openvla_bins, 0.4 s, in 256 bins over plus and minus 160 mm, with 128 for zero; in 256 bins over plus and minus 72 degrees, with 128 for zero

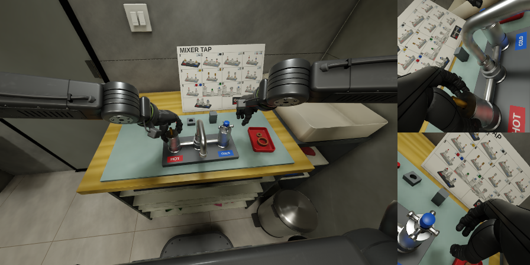R 147 -44 447, 0 67 74, -9 -74 67, 20, tips 13 23 105, 20 56 105, 5 56 105, -8 34 55, -18 33 50. L -91 7 451, 0 67 74, -60 60 -54, 41, tips 14 -12 104, 20 -65 105, 5 -66 105, -8 -36 47, -19 -35 43. Base. Head -6 48. Camera 445, 0 -67 -74

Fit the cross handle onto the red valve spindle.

128 128 128 128 128 128 64 128 128 128 128 128 128 128 128 128 128 128 128 128 128 128 108 112 136 128 129 129 93 128 118 127 127 134 127 128 133 127 128 129 133 129 129 133 128 128 128 128 128
